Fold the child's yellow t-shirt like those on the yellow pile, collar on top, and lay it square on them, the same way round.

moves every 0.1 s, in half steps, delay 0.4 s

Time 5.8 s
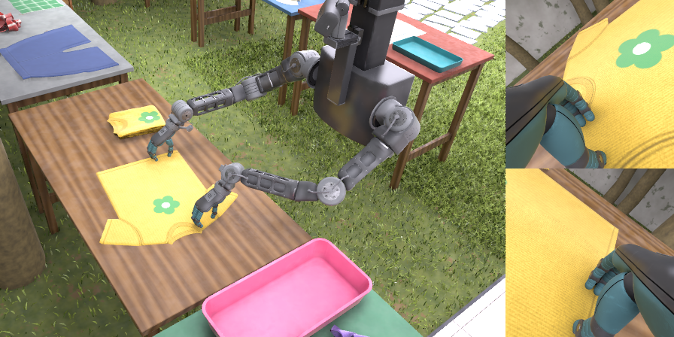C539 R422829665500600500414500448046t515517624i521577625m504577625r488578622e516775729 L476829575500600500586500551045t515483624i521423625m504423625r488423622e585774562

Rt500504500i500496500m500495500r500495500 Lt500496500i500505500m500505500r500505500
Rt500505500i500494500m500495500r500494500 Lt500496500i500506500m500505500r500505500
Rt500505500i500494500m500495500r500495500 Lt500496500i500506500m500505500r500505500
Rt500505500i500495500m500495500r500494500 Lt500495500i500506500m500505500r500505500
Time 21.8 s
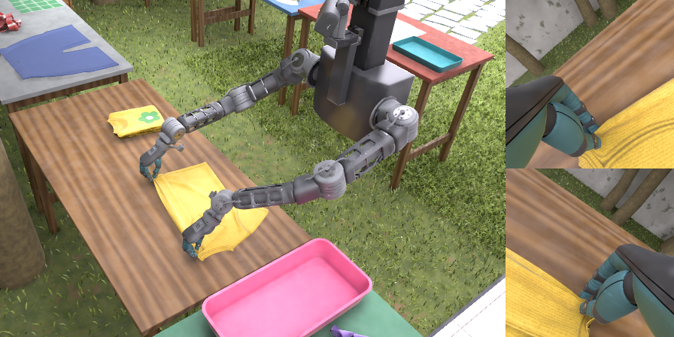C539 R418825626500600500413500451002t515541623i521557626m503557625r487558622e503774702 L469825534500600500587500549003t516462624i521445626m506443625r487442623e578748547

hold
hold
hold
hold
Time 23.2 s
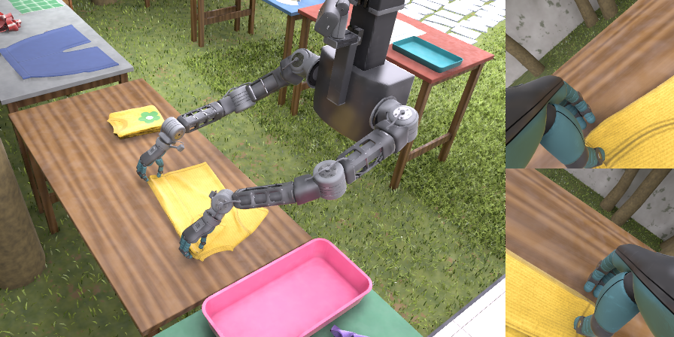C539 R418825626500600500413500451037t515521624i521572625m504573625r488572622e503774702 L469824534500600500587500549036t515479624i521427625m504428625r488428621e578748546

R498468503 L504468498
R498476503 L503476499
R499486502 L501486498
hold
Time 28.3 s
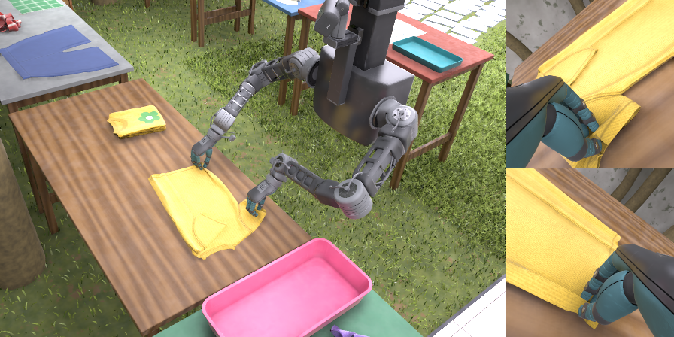C539 R466829653500600500414500450003t515537625i521555626m504555626r487553622e526766747 L522828592499600500587500550008t515467625i522444626m504442625r488442621e596754532

Rt506547472i497472485m502487491 Lt501495499i499503499m500502499r500507500
Rm501487492 Lt502480493i498511496m500504498
Lt504465484i497520491m501508495
Lt507455474i497527486m501512493
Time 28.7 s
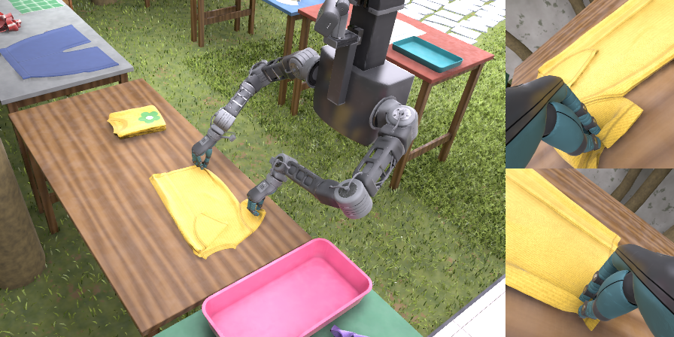C539 R466829653500600500414500450000t515538626i521552626m503551626r487547622e526766747 L522828592500600500587500550000t515463625i522449626m504448626r488446621e596754532

hold
Lm500513493
hold
Li496527485
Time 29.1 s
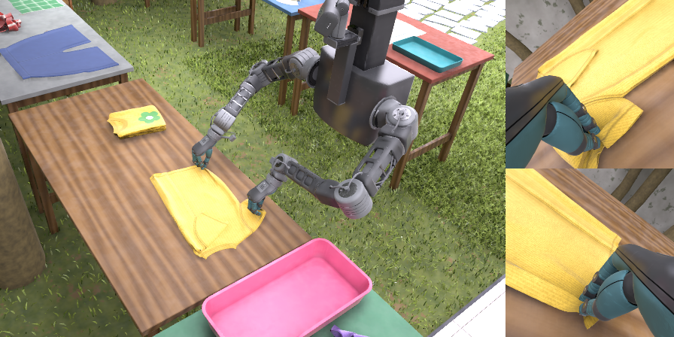C539 R466829653500600500414500450000t515540625i521551626m504550625r487547622e526766747 L522828592500600500587500550000t514462625i521449626m504450625r488453621e596754532

hold
hold
hold
hold
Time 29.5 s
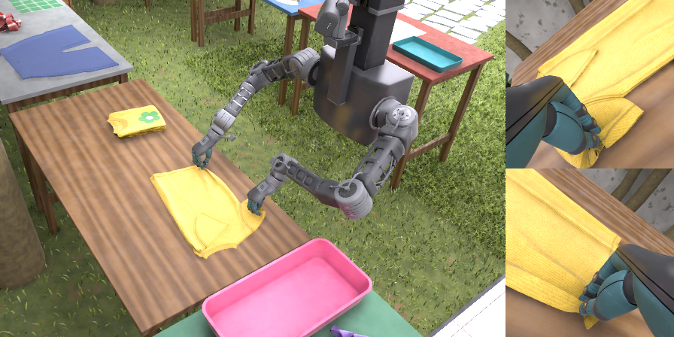C539 R466829653500600500414500450000t515540625i521551626m504550625r487547622e526766747 L522828592500600500587500550000t515461625i522449626m508449625r488453621e596754532

hold
hold
hold
hold
Rm501487493
hold
hold
hold
Rt507543474
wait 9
R502502501 L503500499
R502498501 L501494498
R502494501501500498500 L501486498501500498500
R500492500 L498480499
R497488498502500497500 L493472495502500497500
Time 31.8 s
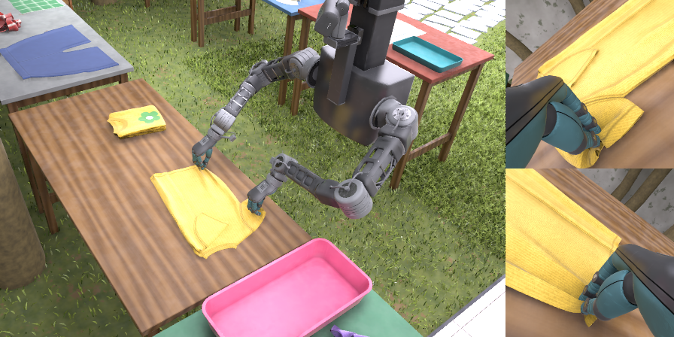C539 R467829653500600500414500450000t514542624i521551626m503550625r487547622e526766747 L522828592500600500587500550000t515461625i522449626m508449626r488453621e596754532

R497484498 L490466493502500494500
R494482498503500495500 L482460490
R492482497502500494500 L477458487503500495500e492474494
R489482495503500495500 L470458484503500495500e489470495
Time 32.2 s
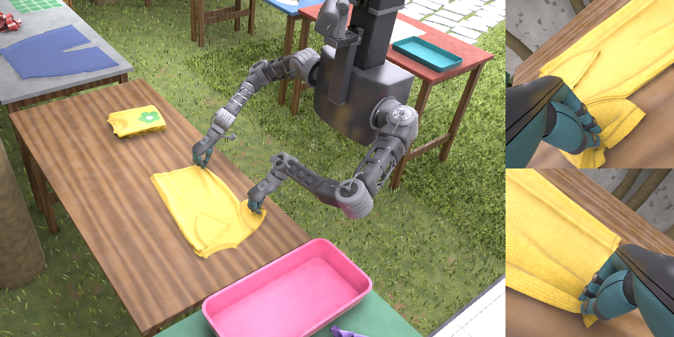C539 R467828653501600501414501450000t514542624i522552626m503550625r487547622e525765747 L523826592500600501587499550000t515460625i522449626m508449626r488453621e596753531

R488482492503500495500 L464460478503500495500e488470496
R488484492 L460466477503500495500
R486488493503500495500 L457472475503500495500
R486490493503500495500 L453476473502500497500
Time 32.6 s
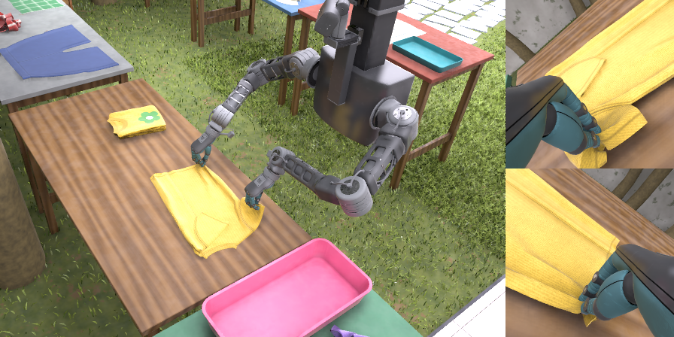C539 R466824653504600502414505450000t514542624i522551626m503550625r487547622e523764747 L520818590504600502587495550000t515460625i522449626m508449626r488453621e595749530

R482490490503502495500 L450480470502500497500
R484492491502500494500 L448484469503500495500
R484496491502500494500 L448488469503500495500e479486512
R482498490502500497500 L447494468502500497500e478488514
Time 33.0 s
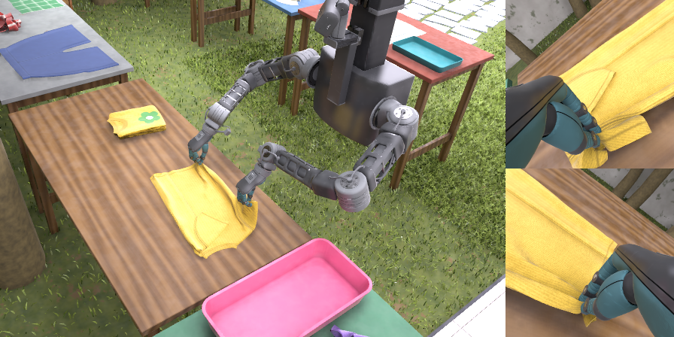C539 R464821651507600505414509450000t514542624i522551626m503550625r487547622e520764744 L512811585508600505586491550000t515460625i522449626m508449626r488453621e592744530

R482500490502500497500 L447500468502500497500e476492517
R484500491503500495500 L447508468503500495500
R484502491503500495500 L447510471503500495500
R484504491503500495500 L452516472502500497500
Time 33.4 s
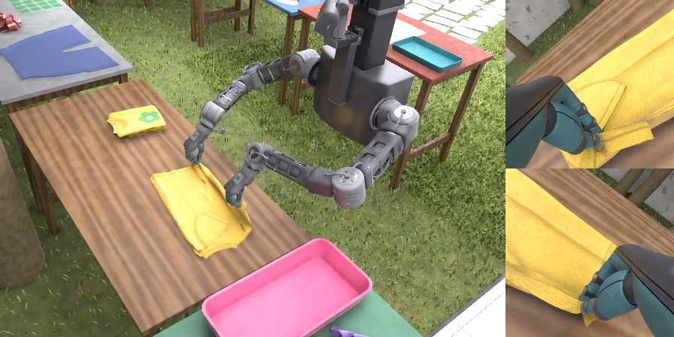C539 R460819649511599506414513450000t514542624i522551626m503550626r487547622e517765740 L502807579511599507586487550000t515460625i522449626m508449626r488453621e589741531

R487508491503500495500 L456520472502500497500
R488510492503500495500 L461526476502500497500
R488510492502500497500 L463528479503500495500
R489510495502500497500 L466532482503500495500
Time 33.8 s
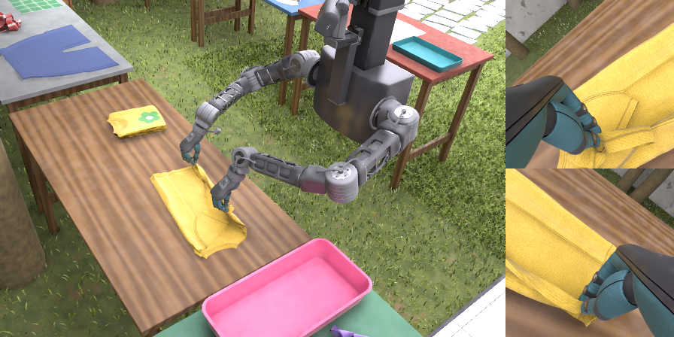C539 R457819648515599509415517451000t514542624i522551626m503550626r487547622e514768736 L491808573515599509585483549000t515460625i522449626m508449626r488453621e584741536

R492512497503500495500 L473534484502500497500
R494512498503500495500 L481534489502500497500
R495512497 L487530491
R497510498502500497500 L491526496501500498500
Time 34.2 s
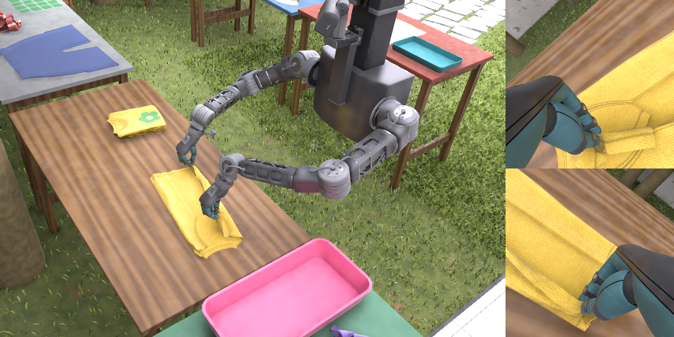C539 R454821646518598511415521451000t514542624i522551626m503550626r487547622e513769732 L482813568518598511585479549000t515460625i522449626m508449626r488453621e579743542

R498508499 L497522498499500497500
R500506500 L498514499
L498508499
R500502500
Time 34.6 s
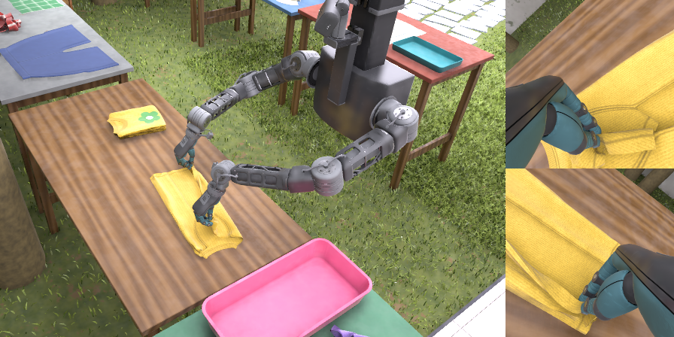C539 R453824645521597513416524451000t514542624i522551626m503550626r487547622e512771729 L478820566521597513584476548000t515460625i522449626m508449626r488453621e575746549

hold
L500500500
L500500500501500498500
hold
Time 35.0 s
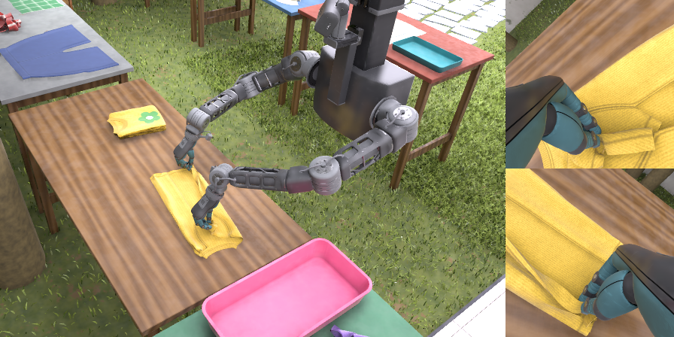C539 R453825645522597513416526452000t514543624i522551626m503550626r487547622e512771728 L477823565522597512584475548000t515460625i522449626m508449626r488453621e574748551

hold
hold
R497500498 L497500498
R492500497 L493500495
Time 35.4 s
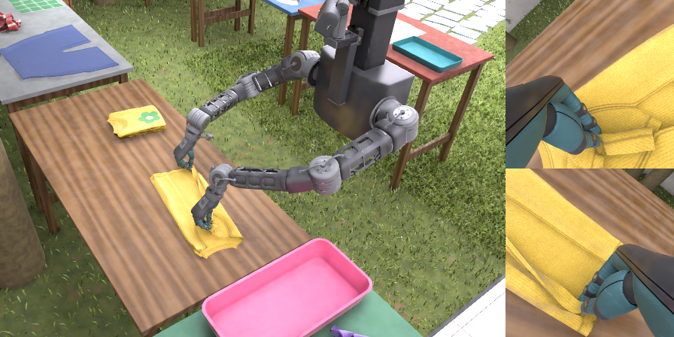C539 R453825645522597513416526452000t514543624i522551626m503550626r487547622e512771728 L477823565523597513584474548000t515460625i522449626m508449626r488453621e574748551

R491500496 L492500494
R492500494 L492500497
L495500497
hold
hold
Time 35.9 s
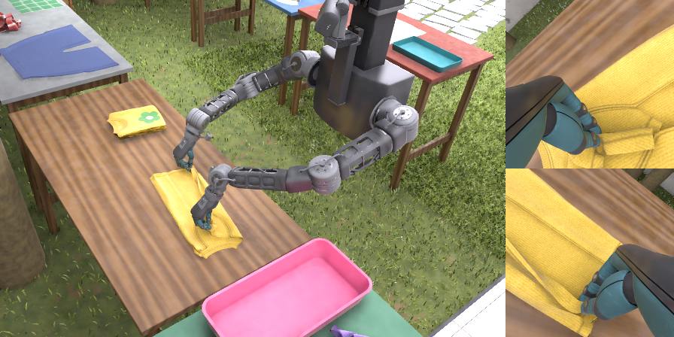C539 R452825645522597513416526452000t514543624i522551626m503550626r487547622e511771727 L477824565523597513584474548000t515460625i522449626m508449626r488453621e574748552

hold
hold
hold
hold
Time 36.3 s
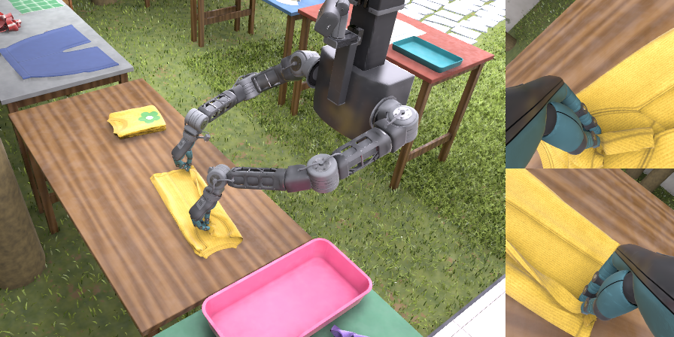C539 R451825644522597513416526452000t514543624i522551626m503550626r487547622e511772726 L476824565523597513584474548000t515460625i522449626m508449626r488453621e573748553

hold
R497500501t506534480i497478489m502491494r500503500 L498500499t505464480i497521489m497510494r499496501
Rt503511493i499497497m501505498r499511500 L497500498t502487493i498503497m497497498r500492500
R497500498t501486500i499514500m501516500r499520500 L494500498t501511499i499485500m497484499r499482501
R495500497t501480501i499518501m501514500r500520500 L494500498t501518501i500482500r499478501
R495500497t502476501i499518498m501517500 L494500498t501521501i500481499m499483501r500485500
R495500497t500487501i500510499m500509500r501507500 L495500497499500502500t500512501i500490500m500492501r501492499
R497500498499500502500t500496500i500503499m500504500 L495500497498500503500t500503500i500497500
R497500498498500503500t500501500 L495500497497500505500i500501500
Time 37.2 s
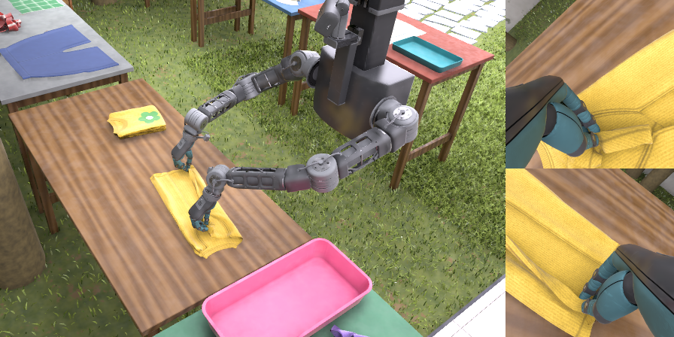C539 R451825644522597513416526452000t514543622i522555626m503556625r487557622e511772726 L475824564523597513584474548000t514459623i521445625m505444624r487445622e572748554

R496500499497500505500t500502500i500499500 L493500495498500506500
R492500497495500507500i500499500 L492500494498500506500i500501500m500501500
R492498494494500508500 L490500493495500507500e498494499
R490498493493500510500 L486498493493500510500
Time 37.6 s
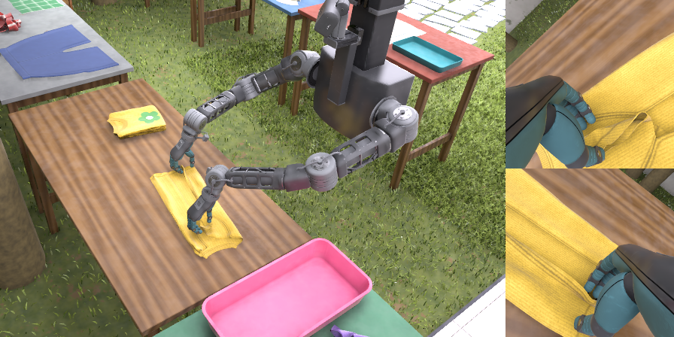C539 R450825643522597513416525451036t515521624i521572625m504571625r488571622e510772725 L474824564522597512584475548034t515478624i521428625m504429625r488430622e572748555

R487498494492500512500 L482496490494500513500
R484496491494500513500 L480496486494500513500
R484494489494500513500 L479496485492500512500
R482490488493500510500 L476492486492500512500
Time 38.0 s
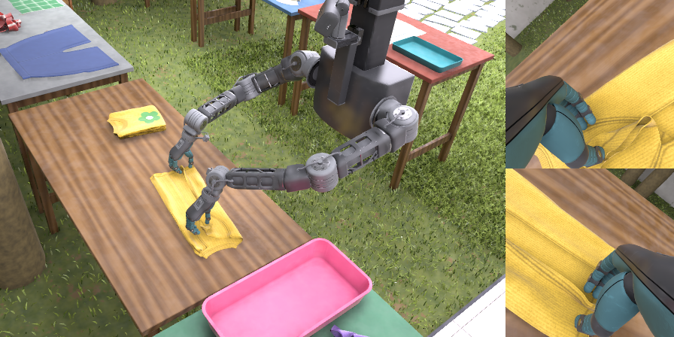C539 R448825642517598510415520451033t515523624i521571625m504570625r488571622e511772726 L472824562518598510585480549032t515477624i521429625m504430625r488429621e572747555

R481488489493500510500 L475486487493500510500
R482482490494500508500 L476480489496500509500
R485476490494500508500 L479474488496500509500
R487468491495500507500 L485470490495500507500
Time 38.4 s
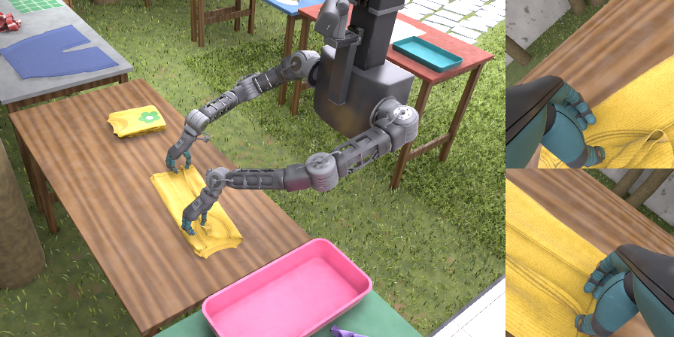C539 R445824641509599505414510450033t515523624i521571625m504570625r488571622e512773726 L468823560509599505586489549032t515477624i521430625m504430625r488429621e572747555

R490466493498500506500 L488468492497500505500
R492468497 L491468496
R494474498 L495474497
R498484499 L498486499
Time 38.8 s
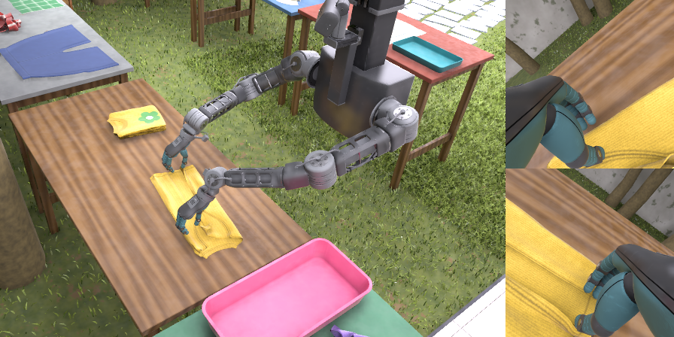C539 R441821638503600501414503450033t515523624i521571625m504570625r488571622e512773726 L463819557502600502587497550032t515477624i521430625m504430625r488429621e571746556

hold
L500500500
hold
hold
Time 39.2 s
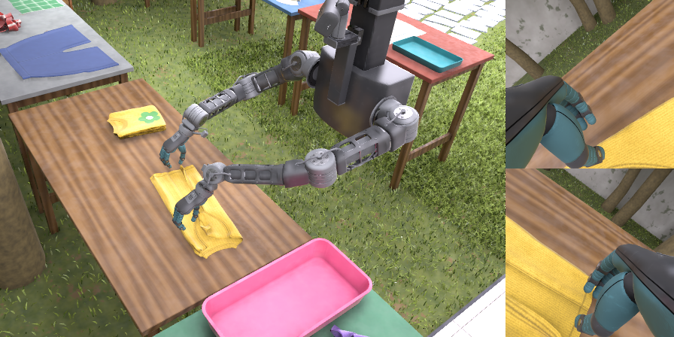C539 R439814637500600501413500450033t515523624i521571625m504570625r488571622e510772726 L461813556500600500587500550032t515477624i521430625m504430625r488429621e571743555

R499502494 B500500498
R501502488500498500500 B500500495
R502500480 B500500492
R501498474500496500500 B500500489
